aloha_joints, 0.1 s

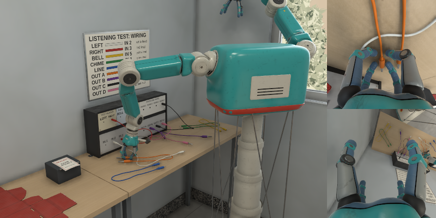R joints 136 28 -87 29 124 -114 -61, 479 -91 1488, 14 10 -98, -17 98 7, 126, tips 0 -73 123, 72 0 123, 0 72 123, -72 0 123. L joints 7 90 -70 102 47 -32 73, 189 593 774, 6 17 -98, -88 -45 -14, 31, tips 0 21 122, 22 0 122, 0 -23 123, -23 0 123. Torso joints 550. Base. Camera -1316 776 1485, 93 -23 -29, -24 -97 -1
[0.120, 1.563, -1.214, 1.778, 0.824, -0.563, 1.267, 0.24, 0.000, 0.021, 0.122, 0.022, 0.000, 0.122, 0.000, -0.023, 0.123, -0.023, 0.000, 0.123, 2.365, 0.484, -1.523, 0.513, 2.162, -1.993, -1.071, 1.00, 0.000, -0.073, 0.123, 0.072, 0.000, 0.123, 0.000, 0.072, 0.123, -0.072, 0.000, 0.123, 0.550, 0.000, 0.000, 0.000]

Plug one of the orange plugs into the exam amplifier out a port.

[0.119, 1.552, -1.215, 1.763, 0.818, -0.559, 1.267, 0.22, 0.000, 0.019, 0.123, 0.019, 0.000, 0.123, 0.000, -0.018, 0.123, -0.018, 0.000, 0.123, 2.366, 0.472, -1.525, 0.490, 2.160, -1.999, -1.080, 1.00, 0.000, -0.073, 0.123, 0.072, 0.000, 0.123, 0.000, 0.072, 0.123, -0.072, 0.000, 0.123, 0.550, 0.000, 0.000, 0.000]
